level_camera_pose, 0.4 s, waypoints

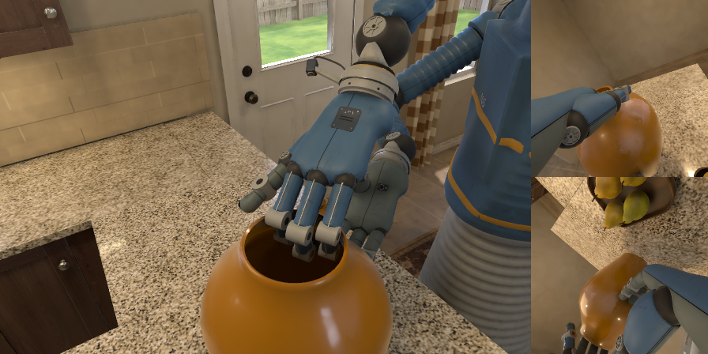R 109 426 545, -43 -55 -71, -27 83 -48, 154, tips 26 -18 196, 37 161 200, 7 168 200, -22 168 194. L 53 409 468, -8 99 -10, 51 12 85, 0, tips 106 -152 127, 41 -129 167, 8 -136 178, -23 -126 168. Camera 756, -4 54 84, 100 7 0
R527606386457445429473583452154t500500500i500500500m500500500r500500500 L513602367492599490551512585000t500500500i500500500m500500500r500500500

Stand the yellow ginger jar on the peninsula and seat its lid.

R536615380462441429474581447154i500495501 L523611361492598485547518587000t499501500i501506497m500500499r499503499
